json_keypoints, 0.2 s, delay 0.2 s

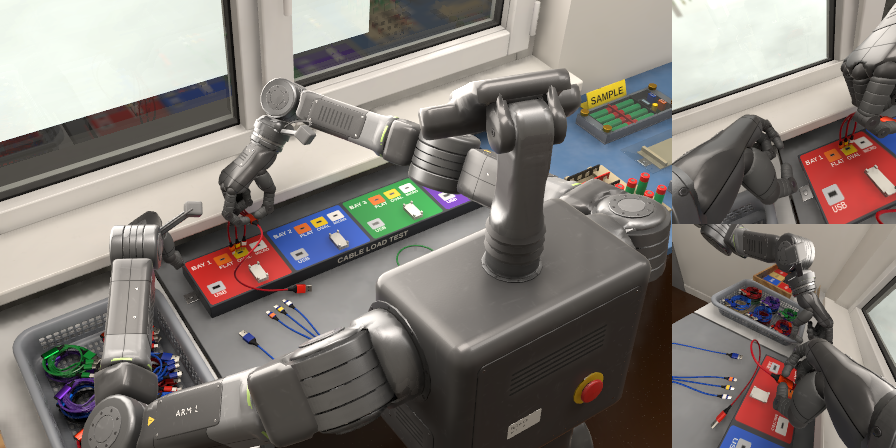R 569 77 143, -25 3 -97, 3 100 2, 2, tips 18 34 107, 20 58 108, 6 45 63, -10 43 56, -22 42 51. L 612 211 105, 12 -41 -90, -99 1 -14, 13, tips 17 -27 106, 17 -67 108, 6 -43 75, -10 -40 66, -22 -39 60. Base. Camera -482 551 1160, 64 -39 -67, -52 -85 0
{"right": {"points": [598.9, 73.3, 258.6, 568.2, 65.7, 142.3, 568.9, 87.7, 142.8], "thumb": [17.8, 34.1, 106.6], "index": [19.5, 57.8, 107.9], "middle": [6.3, 44.5, 63.0], "ring": [-9.8, 43.4, 55.7], "little": [-22.0, 42.1, 51.1]}, "left": {"points": [597.4, 259.7, 214.0, 595.4, 210.8, 103.2, 627.6, 210.4, 107.6], "thumb": [17.1, -27.5, 106.2], "index": [17.2, -66.6, 108.1], "middle": [6.3, -43.4, 74.6], "ring": [-9.9, -39.9, 65.7], "little": [-21.7, -38.9, 59.9]}, "base": [0.0, 0.0, 0.000]}

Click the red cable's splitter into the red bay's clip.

{"right": {"points": [598.6, 73.4, 254.3, 568.1, 66.8, 138.0, 568.7, 86.8, 138.5], "thumb": [18.2, 41.5, 102.4], "index": [20.4, 49.9, 103.1], "middle": [6.3, 44.5, 63.4], "ring": [-9.9, 42.9, 55.9], "little": [-21.4, 41.4, 51.4]}, "left": {"points": [597.2, 259.3, 213.8, 595.1, 210.6, 102.9, 627.6, 210.1, 107.4], "thumb": [17.1, -27.7, 106.5], "index": [16.9, -66.2, 108.3], "middle": [6.0, -43.7, 74.4], "ring": [-10.0, -40.0, 65.6], "little": [-21.4, -38.9, 60.0]}, "base": [-0.1, 0.0, 0.000]}
